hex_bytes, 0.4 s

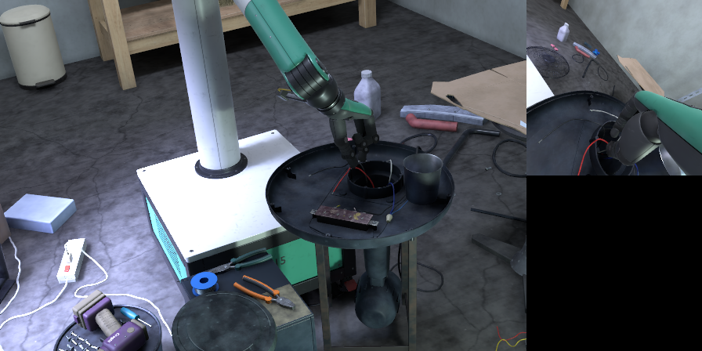R 131 793 1393, 10 99 -13, 74 1 67, 2, tips 22 42 153, 24 74 155, 9 54 93. Camera 1303, -5 51 86, 99 11 0

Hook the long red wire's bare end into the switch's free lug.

8288048AE7D17F7804FBD800800800800800800800800800
